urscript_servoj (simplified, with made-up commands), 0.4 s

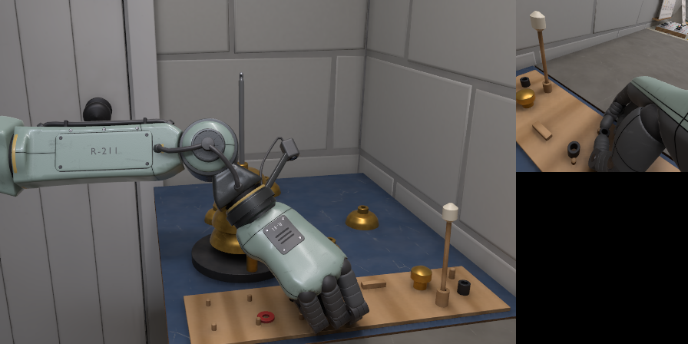R joints 13 12 80 -27 -56 79, 671 -192 7, 41 11 -91, 26 -97 0, 2, tips 23 40 127, 24 70 130, 8 52 86, -13 49 76. Torso joints 771. Base. Camera 410 -749 400, 26 91 -32, 96 -27 0
servoj([0.2224, 0.2017, 1.3985, -0.4721, -0.9806, 1.3733])
rq_move(251)
set_thumb([0.023, 0.040, 0.127])
set_index([0.024, 0.070, 0.130])
set_middle([0.008, 0.052, 0.086])
set_ring([-0.013, 0.049, 0.076])
set_torso([0.771])
set_base([0.000, 0.000, 0.0000])

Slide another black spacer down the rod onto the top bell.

servoj([0.2206, 0.1985, 1.4519, -0.4580, -1.0255, 1.3478])
rq_move(255)
set_thumb([0.024, 0.047, 0.125])
set_index([0.026, 0.061, 0.127])
set_middle([0.008, 0.052, 0.080])
set_ring([-0.013, 0.050, 0.071])
set_base([0.000, 0.000, 0.0003])
